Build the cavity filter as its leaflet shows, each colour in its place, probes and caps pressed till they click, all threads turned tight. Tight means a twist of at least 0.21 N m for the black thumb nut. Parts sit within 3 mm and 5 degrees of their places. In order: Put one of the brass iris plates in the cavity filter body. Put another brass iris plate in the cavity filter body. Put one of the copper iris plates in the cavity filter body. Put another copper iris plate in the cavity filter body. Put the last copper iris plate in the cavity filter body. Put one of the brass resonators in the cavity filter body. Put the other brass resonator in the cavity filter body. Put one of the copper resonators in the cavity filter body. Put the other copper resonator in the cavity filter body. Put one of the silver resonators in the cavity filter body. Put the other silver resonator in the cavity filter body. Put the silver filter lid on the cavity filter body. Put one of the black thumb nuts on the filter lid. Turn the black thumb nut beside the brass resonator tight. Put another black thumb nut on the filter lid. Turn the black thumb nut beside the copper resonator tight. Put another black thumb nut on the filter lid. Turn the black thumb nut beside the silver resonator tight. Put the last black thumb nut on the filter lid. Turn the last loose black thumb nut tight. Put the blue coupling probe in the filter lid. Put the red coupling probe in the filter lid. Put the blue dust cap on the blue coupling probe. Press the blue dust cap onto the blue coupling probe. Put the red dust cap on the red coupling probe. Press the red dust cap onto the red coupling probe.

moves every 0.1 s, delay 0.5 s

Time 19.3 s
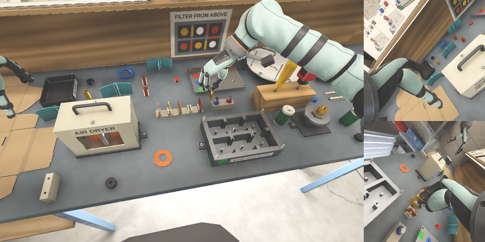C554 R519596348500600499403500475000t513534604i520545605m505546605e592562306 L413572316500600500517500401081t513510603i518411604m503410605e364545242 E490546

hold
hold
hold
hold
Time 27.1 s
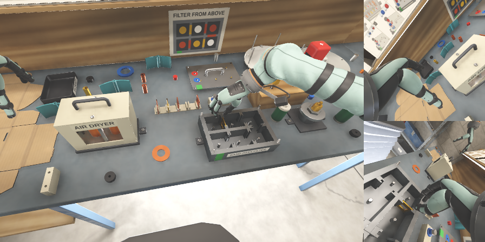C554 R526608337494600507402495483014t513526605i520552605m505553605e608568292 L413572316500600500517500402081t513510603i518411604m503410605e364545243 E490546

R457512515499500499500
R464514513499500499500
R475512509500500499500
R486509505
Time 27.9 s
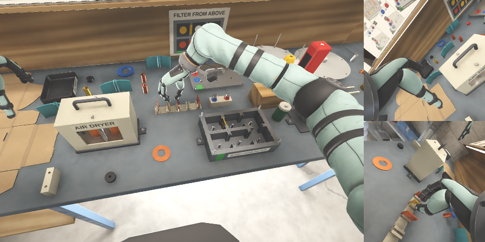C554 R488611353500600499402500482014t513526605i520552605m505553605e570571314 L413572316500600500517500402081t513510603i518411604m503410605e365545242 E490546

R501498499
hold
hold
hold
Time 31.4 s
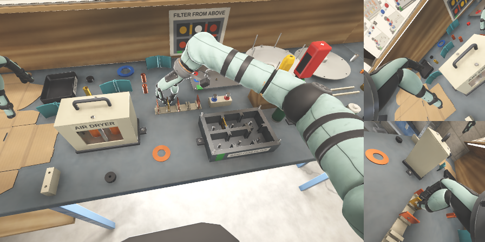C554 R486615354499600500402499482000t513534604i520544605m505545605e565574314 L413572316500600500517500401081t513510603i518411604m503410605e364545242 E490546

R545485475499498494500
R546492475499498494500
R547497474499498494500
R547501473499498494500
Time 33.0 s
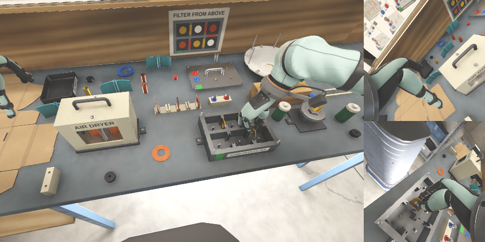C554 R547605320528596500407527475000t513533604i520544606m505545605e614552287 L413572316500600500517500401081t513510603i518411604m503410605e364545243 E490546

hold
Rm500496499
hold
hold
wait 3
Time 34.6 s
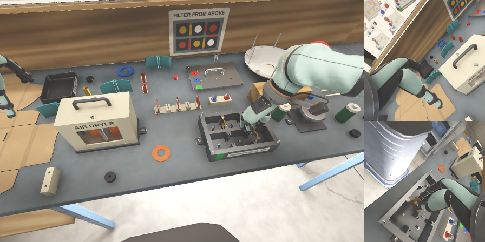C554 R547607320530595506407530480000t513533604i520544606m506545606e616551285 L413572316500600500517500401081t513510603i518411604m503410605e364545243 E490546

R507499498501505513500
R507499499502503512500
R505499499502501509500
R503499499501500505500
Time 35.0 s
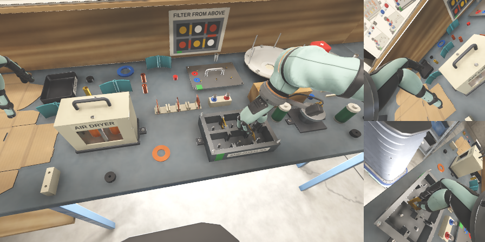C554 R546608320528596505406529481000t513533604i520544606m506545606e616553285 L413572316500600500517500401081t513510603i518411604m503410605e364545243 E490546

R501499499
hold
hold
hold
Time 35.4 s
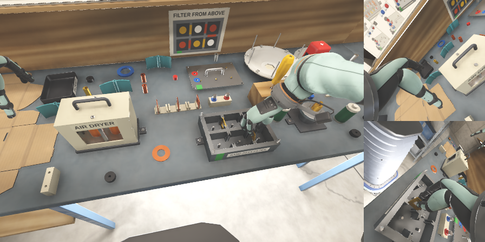C554 R548608320512599506402513488000t513533604i520544606m506545606e620550277 L413572316500600500517500401081t513510603i518411604m503410605e364545243 E490546

hold
hold
hold
Rt502509497m499495497
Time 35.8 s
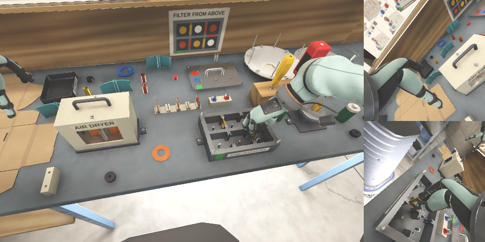C554 R548608320508599507401508488000t513533604i520544606m506545606e621550275 L413572316500600500517500401081t513510603i518411604m503410605e364545243 E490546

hold
hold
R502502499500500506500
R504504499500500512500
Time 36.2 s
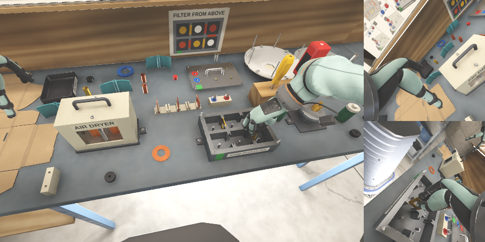C554 R548608320508599507401508488000t513533604i520544606m506545606e621550275 L413572316500600500517500401081t513510603i518411604m503410605e364545243 E490546

R505506499500500511500e504501491
R504509499500500507500e502503496
R501511499
R500512500500501501500
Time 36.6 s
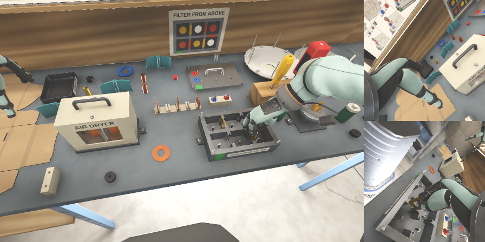C554 R548609320506600507401507488000t513533604i520544606m505545605e621550275 L413572316500600500517500401081t513510603i518411604m503410605e364545243 E490546

R500508500
R500507498
hold
R500500499
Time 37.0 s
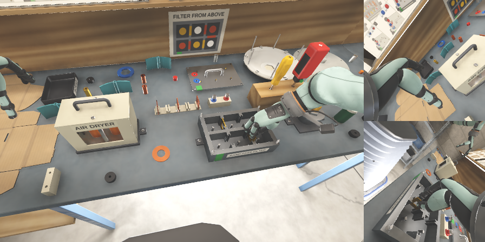C554 R550613320492600506401493488000t513533604i520544606m505545605e623550272 L413572316500600500517500401081t513510603i518411604m503410605e364545243 E490546

hold
hold
Rt501507498i499496498m500497498
R500498499t500502499i500499499m500499499
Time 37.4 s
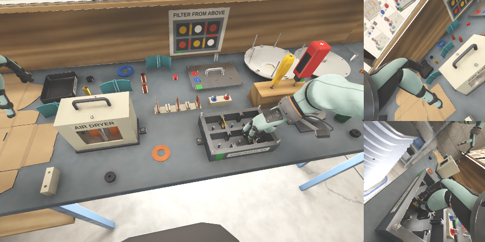C554 R550617320492599506401492489000t513533604i520544606m505545605e623553272 L413572316500600500517500401081t513510603i518411604m503410605e364545243 E490546

Rt500499500i500501500m500501500
Rt500499500i500501500m500501500
Rt500498500i500502500m500502500
Rt500498500i500503500m500503500
Rt500494500i500507500m500506500
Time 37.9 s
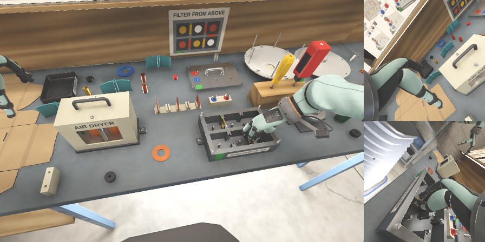C554 R550617320492599506401493489000t513533604i520544606m505545605e623553272 L413572316500600500517500401081t513510603i518411604m503410605e364545243 E490546

Rt500496500i500507500
Rm500504500
hold
hold
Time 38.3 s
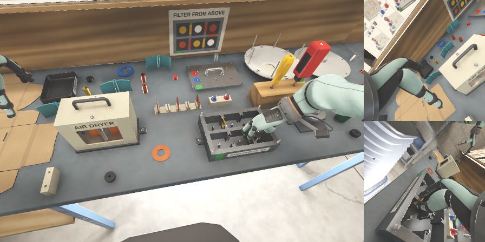C554 R550617320492599506401493489002t513531605i521545605m505546605e623553272 L413572316500600500517500401081t513510603i518411604m503410605e364545243 E490546

R500498499
R500497499i499500500
R500492499
R500487499
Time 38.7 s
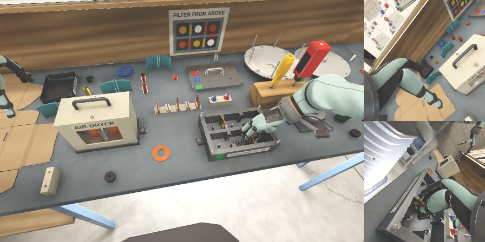C554 R550617320492599506401493489013t513526605i521552605m505552605e623553272 L413572316500600500517500401081t513510603i518411604m503410605e364545243 E490546

R500488498
R500491498
hold
hold
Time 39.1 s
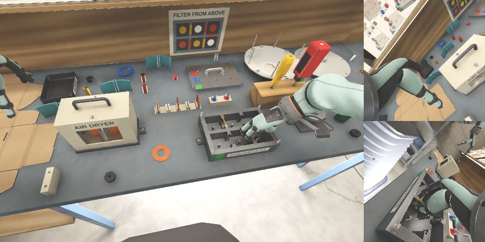C554 R550616320492599506401493489014t513526605i520553605m505553605e623553272 L413572316500600500517500401081t513510603i518411604m503410605e364545243 E490546

hold
R490493508500499500500
R480488518499498499500
R471488526499498498500
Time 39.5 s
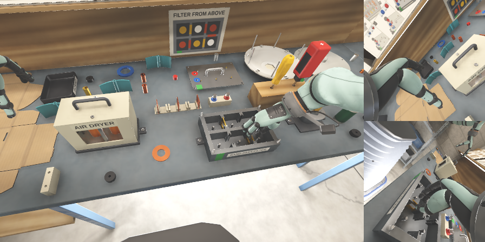C554 R550612320492599506401493489014t513526605i520553605m505553605e623550271 L413572316500600500517500401081t513510603i518411604m503410605e364545243 E490546

R465489532499499498500
R463492535499499498500
R462495536499498498500
R463498537499498498500
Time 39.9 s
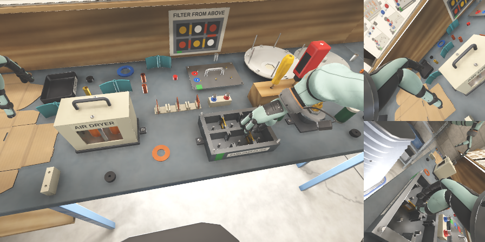C554 R547610323492600506401493488014t513526605i520553605m505553605e622552273 L413572316500600500517500402081t513510603i518411604m503410605e364545243 E490546

R464501537499498498500
R467506535500499498500
R472510530500499498500
R481509521
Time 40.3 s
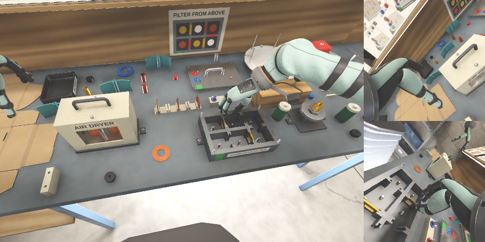C554 R532607338495600503401496485014t513526605i520553605m505553605e611561290 L413572316500600500517500402081t513510603i518411604m503410605e364545243 E490546

R489507512501500499500
R496504505
hold
hold
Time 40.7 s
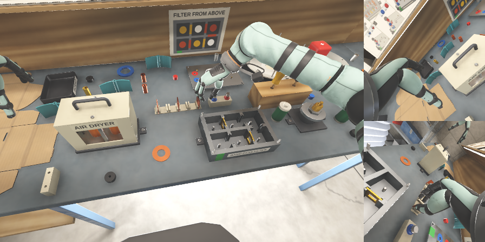C554 R517609354499600500402499482014t513526605i520553605m505553605e592566306 L413572316500600500517500402081t513510603i518411604m503410605e364545242 E490546

hold
hold
hold
hold
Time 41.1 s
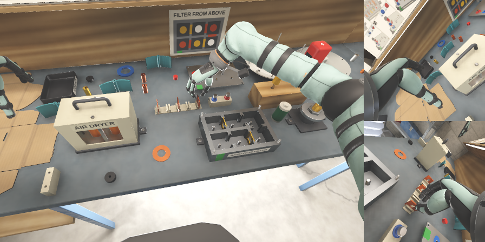C554 R512612359500600500402500482014t513526605i520553605m505553605e582568311 L413572316500600500517500401081t513510603i518411604m503410605e364545242 E490546

R501505499
R501511499
R501512499500501500500e498504500
R502509499
R502504499
hold
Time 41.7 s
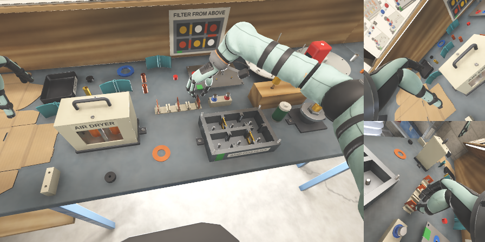C554 R512613359500600500402500482014t513526605i520553605m505553605e582568311 L413572316500600500517500401081t513510603i518411604m503410605e364545242 E490546

hold
Rt500503500i500497500m500497500
Rt500505500i500495500m500495500
R500499499t500505500
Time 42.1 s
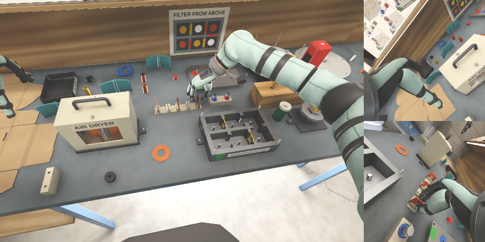C554 R513618359500600500402500483014t513526605i520553605m505553605e582570310 L413572316500600500517500401081t513510603i518411604m503410605e364545242 E490546

Rt500505500i500495500m500495500
Rt500505500i500495500m500495500
Rt500505500i500495500m500495500
Rt500502499i500498499m500499499
Rt500506497i500498498m500499498
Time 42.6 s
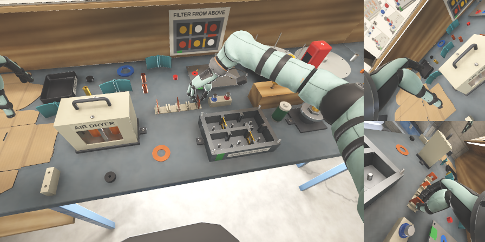C554 R513618359500600500402500483008t513529605i520550605m505549605e582570310 L413572316500600500517500401081t513510603i518411604m503410605e364545242 E490546

Rt501510496i499497498m500497498
Rt501511496m500496498
Ri499496499m500495498
R500496499t501509497
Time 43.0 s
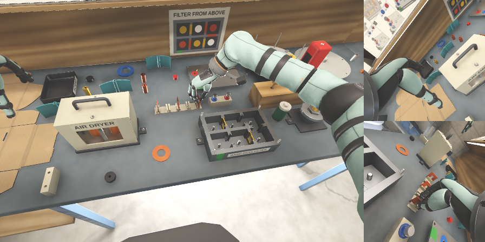C554 R512618359500600500402500483000t513532605i520545606m505545606e582571310 L413572316500600500517500401081t513510603i518411604m503410605e364545242 E490546

R500488499t501508497i499495498
R502480498t501507497
R507475494500499497500m499496498
R514473489499498494500i499497499
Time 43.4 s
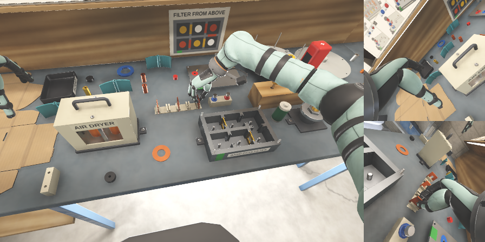C554 R512618359500600500402500483000t513534604i520546605m506546605e582571310 L413572316500600500517500401081t513510603i518411604m503410605e364545242 E490546

R525474480499498493500
R535477472499497492500
R540484468499497491500t501507498
R542492468499497490500m500497499
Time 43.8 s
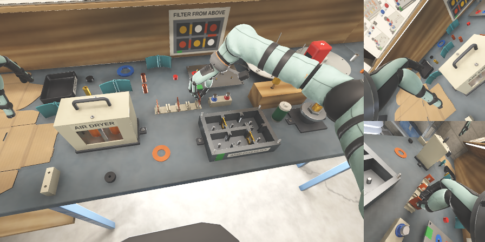C554 R513612358501600500402501482000t513534604i520545605m506545605e583568310 L413572316500600500517500401081t513510603i518411604m503410605e364545242 E490546

R541501470499497490500
R536507473499497491500
R526508481499498493500
R516507488499499496500
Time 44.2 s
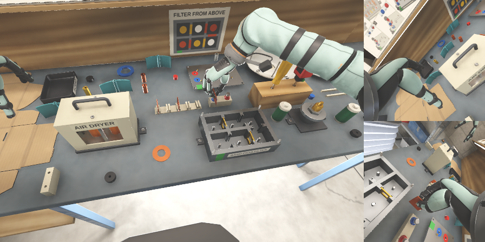C554 R526602349512599500403512479000t513534604i520546605m505545605e592559307 L413572316500600500517500401081t513510603i518411604m503410605e364545242 E490546

R508504494
hold
hold
hold
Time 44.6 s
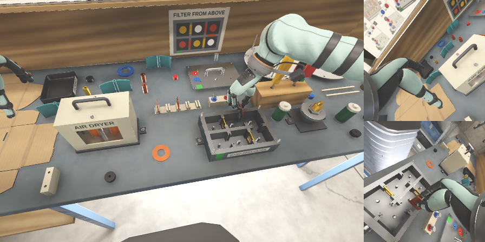C554 R542603337526597501406525475000t513534604i520546605m505545605e605554298 L413572316500600500517500401081t513510603i518411604m503410605e364545243 E490546

hold
hold
hold
R501501499501497499500
R501504499501494499500
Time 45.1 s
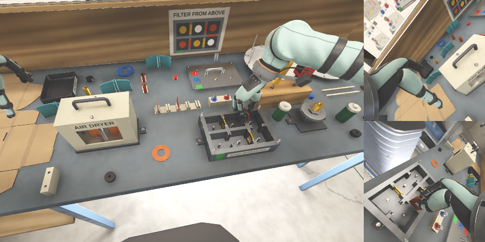C554 R545605335528596500407527474000t513534604i520546605m505545605e608553295 L413572316500600500517500401081t513510603i518411604m503410605e364545243 E490546

R499504499
R497502500
R496502501
R497501501500500501500
R499500501501502503500
R501500500501504506500
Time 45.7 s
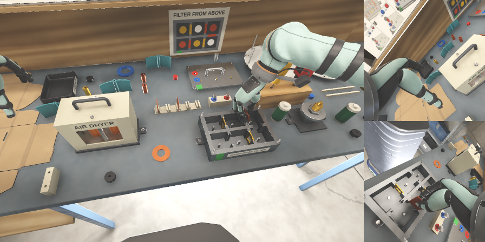C554 R545607335529596502409528470000t513534604i520546605m505545605e607554295 L413572316500600500517500401081t513510603i518411604m503410605e364545243 E490546

R504500499501505510500
R506499498501505513500
R507499498501503512500
R505499498502501510500
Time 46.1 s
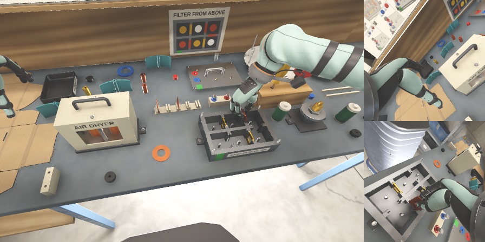C554 R544608336527596502408527470000t513534604i520546605m505545605e606555296 L413572316500600500517500401081t513510603i518411604m503410605e364545243 E490546

hold
R501499499
hold
hold
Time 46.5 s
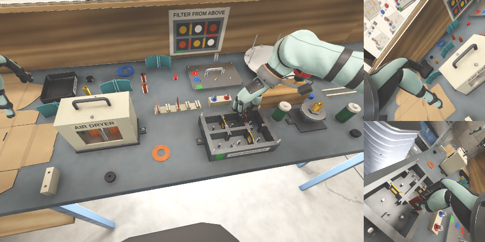C554 R545608336512599502403512477000t513534604i520546605m505545605e611556291 L413572316500600500517500401081t513510603i518411604m503410605e364545243 E490546

hold
Rt500506498m500496498
hold
hold
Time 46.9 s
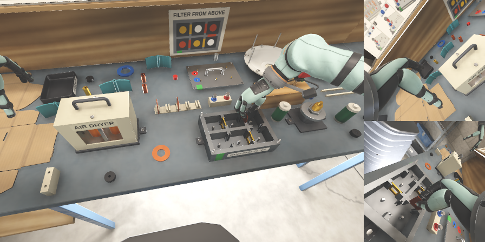C554 R546609336506600503403506478000t513534604i520546605m505545605e613557288 L413572316500600500517500401081t513510603i518411604m503410605e364545243 E490546

R503502499499500508500
R505507500499501514500
R505512500499501510500
R502514499
R500514499e499505500
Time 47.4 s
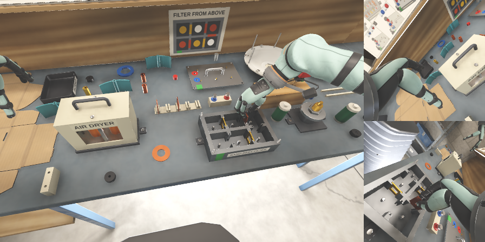C554 R546609336506600503403506477000t513534604i520546605m506545605e613557288 L413572316500600500517500401081t513510603i518411604m503410605e364545243 E490546

R500511499
R500505499
hold
hold
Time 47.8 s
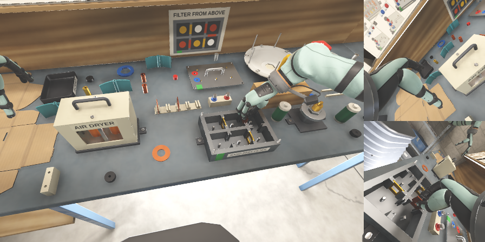C554 R547612336492600502403493478000t513534604i520546605m506545605e615560285 L413572316500600500517500401081t513510603i518411604m503410605e364545243 E490546

Rt500505498i500498499m499497498
Rt500502500i500499500m500499500
Rt500499500i500501500m500501500
Rt500499500i500501500m500501500
